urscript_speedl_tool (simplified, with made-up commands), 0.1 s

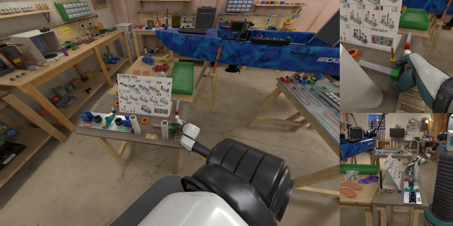R 15 666 471, -56 83 10, 18 0 98, 38, tips 15 20 124, 24 73 126, 7 73 125, -10 40 66, -21 39 60. Base. Head -41 47. Camera 1546, 0 73 68, 100 0 0

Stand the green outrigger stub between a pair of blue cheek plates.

speedl(in_tool([0.000, 0.000, 0.000, 0.00, 0.00, 0.00]), a=5)
rq_move(183)
set_thumb([0.000, 0.031, 0.000])
set_index([0.000, -0.035, 0.000])
set_middle([0.000, -0.025, 0.000])
set_ring([0.000, 0.000, 0.000])
set_little([0.000, 0.000, 0.000])
set_base([0.000, 0.000, 0.00])
set_head([0.00, 0.00])
